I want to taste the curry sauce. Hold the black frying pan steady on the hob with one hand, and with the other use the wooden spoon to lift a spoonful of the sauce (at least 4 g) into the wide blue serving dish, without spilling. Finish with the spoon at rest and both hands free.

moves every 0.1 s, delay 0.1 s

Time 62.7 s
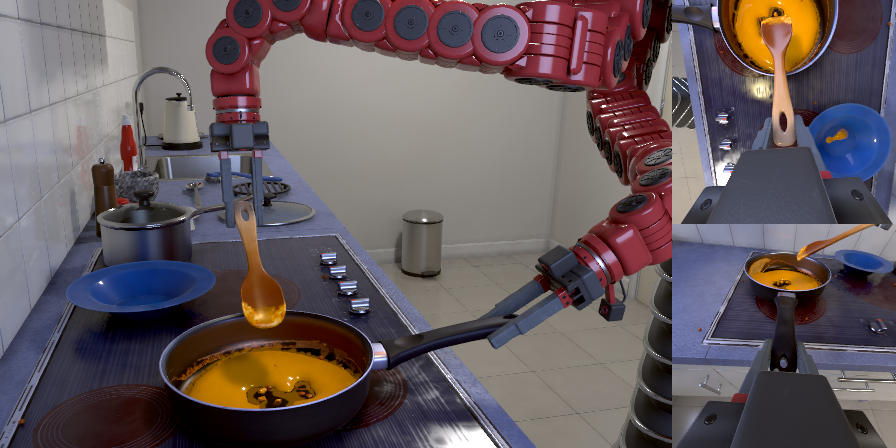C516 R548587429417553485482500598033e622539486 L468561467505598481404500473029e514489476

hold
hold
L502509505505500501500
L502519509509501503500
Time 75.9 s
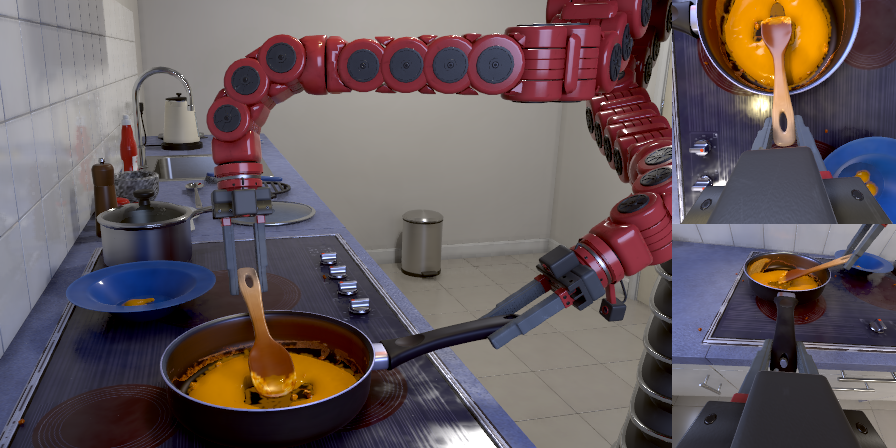C516 R548587429417553485482500598033e621538485 L470584456508595471404500471029e513505475

hold
hold
hold
hold
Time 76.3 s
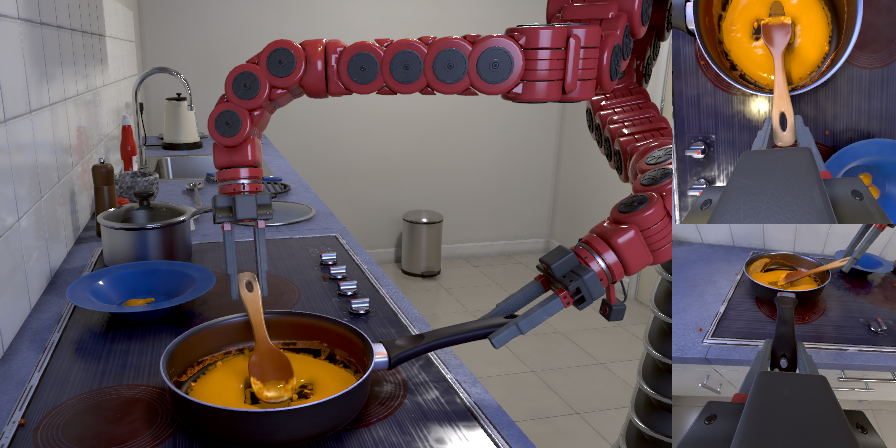C516 R548587429417553485482500598033e621538485 L470585456508595471404499471029e513505476

R501499501500500500529 L501498500500500500525
hold
hold
L502499501
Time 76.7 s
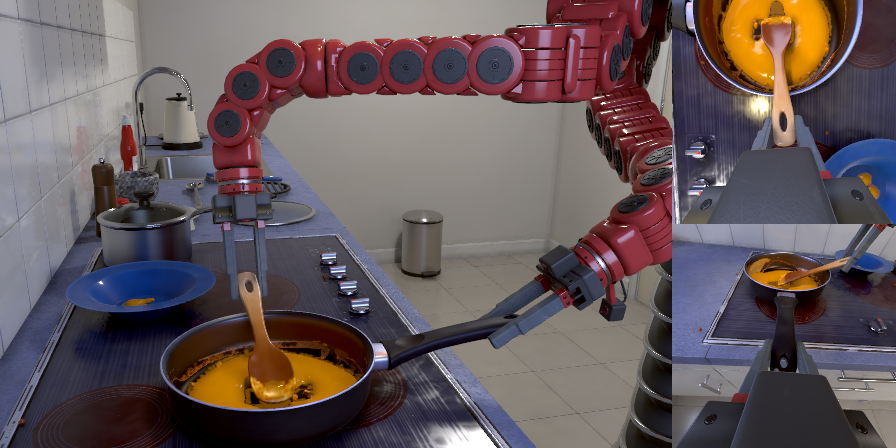C516 R548587429417553485482500598042e621538486 L470585456508595471404499471040e512505476

hold
hold
R503495500 L501495501
R504489500 L501488503
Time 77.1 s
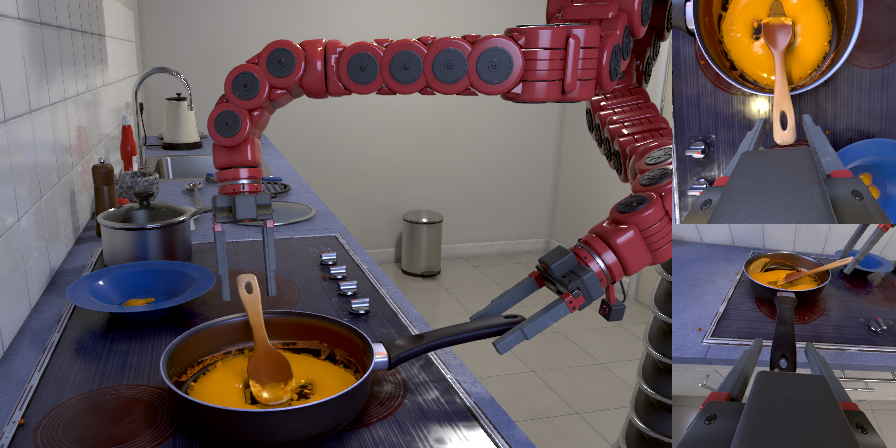C516 R548587429417553485482500598062e621538485 L470585456508595471404499471054e512505476

R508480501 L500477507
R511470502 L499466510
R513467503 L498461512
R511469503 L498464511
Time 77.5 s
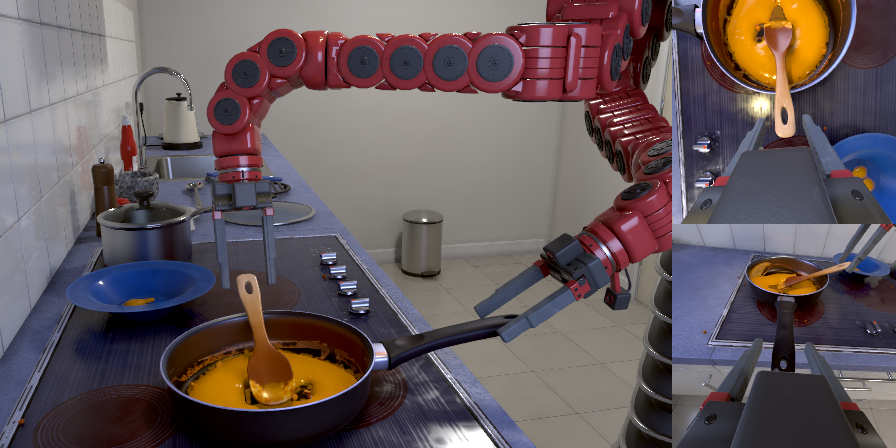C516 R551580429417554485482500598062e624537487 L470578458508595470404499471054e513500477

R509480503 L499475509e495475505
R505488501 L500487505
R503495500
hold
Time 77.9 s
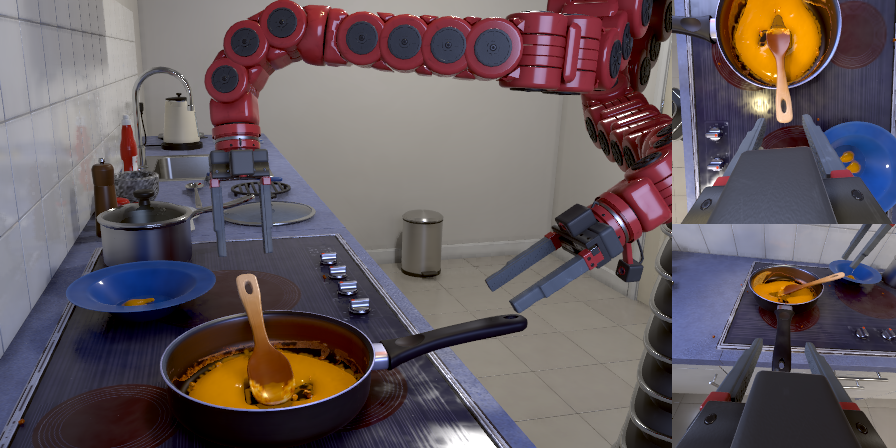C516 R553573430417554485482500598062e626536488 L469570461508595470404499471054e512494478

L502498501
hold
hold
hold
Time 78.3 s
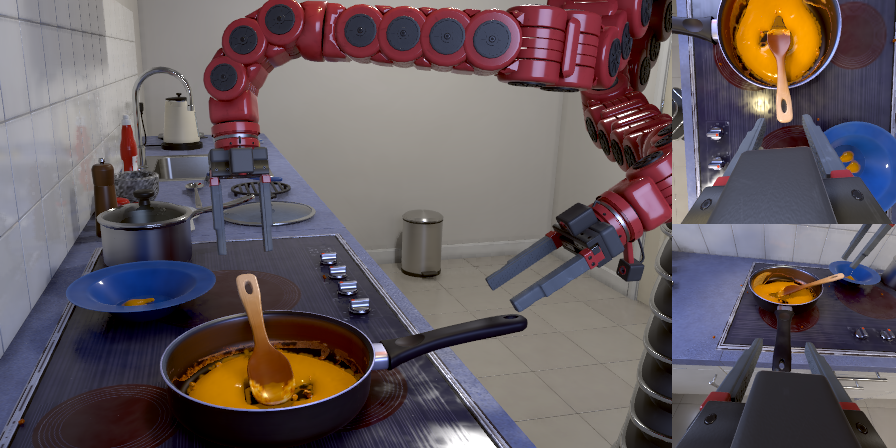C516 R553573430417553485482500598062e626536488 L469570461508595471404499471054e512494478

hold
hold
hold
hold
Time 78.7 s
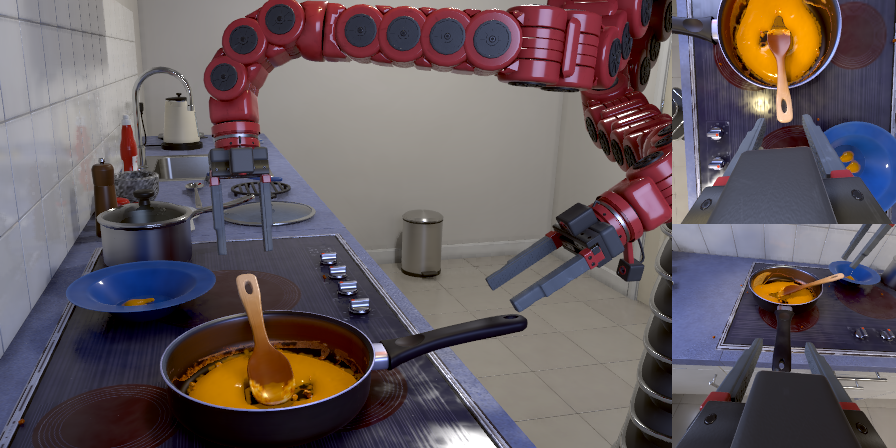C516 R553573430417553485482500598062e626536488 L469570461508595471404499471054e512494478

hold
hold
hold
hold
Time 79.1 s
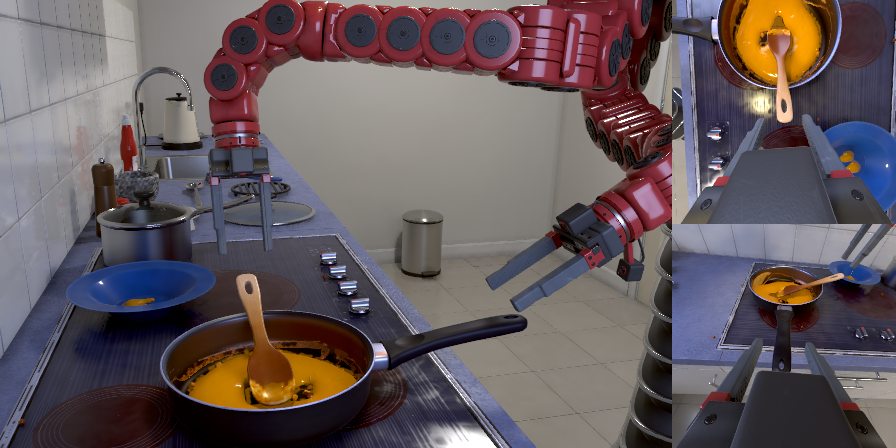C516 R553573430417553485482500598062e626536488 L469570461508595471404499471054e512494478

hold
hold
hold
hold
